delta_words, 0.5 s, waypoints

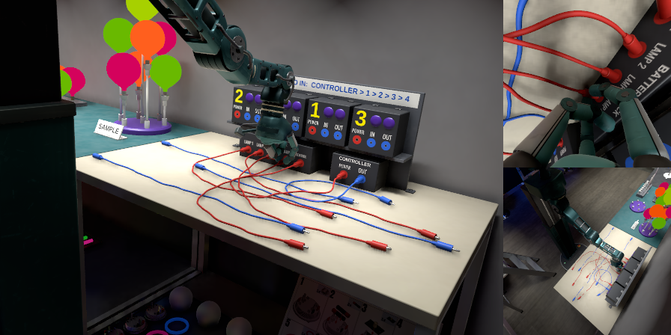R 109 338 1180, 29 87 41, 50 -50 71, 21, tips 0 30 107, 11 6 150, -12 7 150. Base. Camera 367, 2 29 96, 100 -8 0

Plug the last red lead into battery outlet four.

R right 7 up 1 away 10 tipaway 0 close 1t500500500i478488484m522487484 B500500500
